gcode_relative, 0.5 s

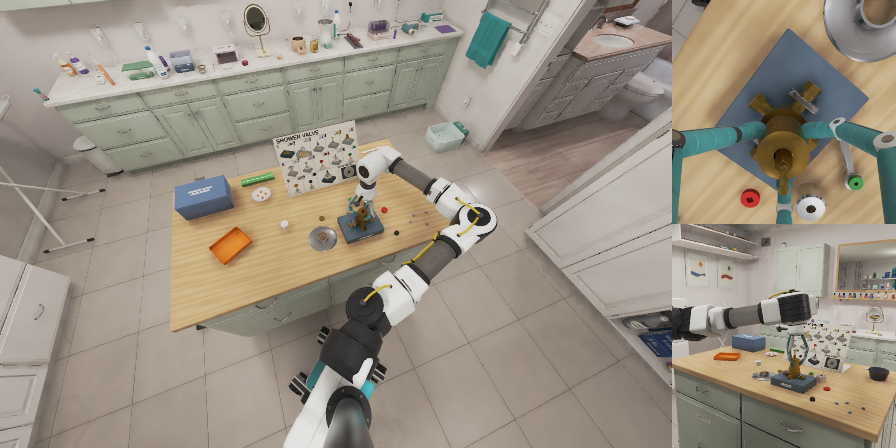R 250 -617 996, 0 0 -100, 87 -50 0, 38, tips 0 -26 198, 21 13 199, -22 13 199. Base. Head -59 58. Camera 55 -72 1838, 27 -45 -85, -85 -52 0

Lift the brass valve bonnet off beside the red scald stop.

G91 G1 X-0.3 Y-0.3 Z69.9 A0.0 B0.0 C0.0 S23.9
M100 (thumb) 0.0 -1.1 0.8
M100 (index) 1.5 -0.5 1.0
M100 (middle) -0.4 0.6 1.0
